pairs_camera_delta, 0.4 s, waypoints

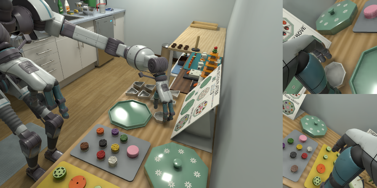R -298 45 568, -5 83 55, 92 25 -31, 78, tips 22 -9 153, 22 125 154, 8 54 93. L 107 98 950, -5 83 55, -44 -51 74, 92, tips 22 -2 153, 33 -114 155, 9 -114 154. Base. Camera 647, 5 -83 -55

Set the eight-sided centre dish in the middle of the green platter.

R: position x=+0 y=+0 z=+0 grip=+1 thumb thumb_x=+0 thumb_y=+0 thumb_z=+0 index index_x=+0 index_y=+0 index_z=+0 middle middle_x=+0 middle_y=+0 middle_z=+0 | L: position x=-1 y=+20 z=+13 grip=-16 thumb thumb_x=+0 thumb_y=-10 thumb_z=+0 index index_x=+0 index_y=+8 index_z=+0 middle middle_x=+0 middle_y=+8 middle_z=+0 | base forward=+0 left=+0 turn_left=+0.0
